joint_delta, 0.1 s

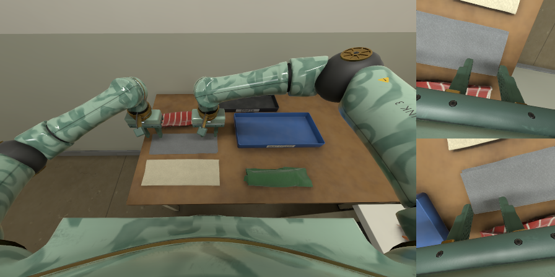R joints 96 8 -109 88 113 -84 103, 456 -1 77, 0 -1 -100, -1 100 -1, 43. L joints 57 43 -58 107 106 -124 97, 452 220 77, -1 1 -100, 0 100 1, 41. Torso joints 324. Base. Head 0 58. Camera 140 0 546, 53 0 -85, 0 -100 0

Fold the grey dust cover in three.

R472494493483471518491500 L462485516481453517472500 B500500500 E500500
